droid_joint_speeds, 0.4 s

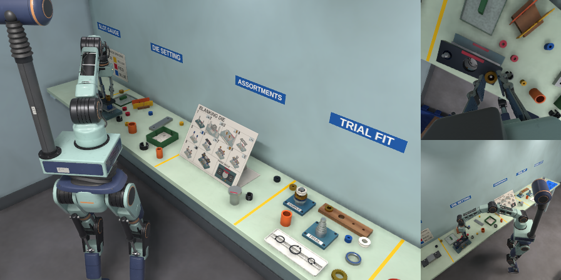R joints -11 58 5 56 -5 66 12, 669 157 145, 0 1 -100, 7 -100 -1, 32. Torso joints 420. Base. Camera -1271 -638 1089, 84 8 -53, 9 -100 0

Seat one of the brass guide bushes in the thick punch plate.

[0.00, 0.02, 0.00, 0.00, 0.00, -0.03, 0.00, 0.66, 0.000, 0.000, 0.000, 0.000]
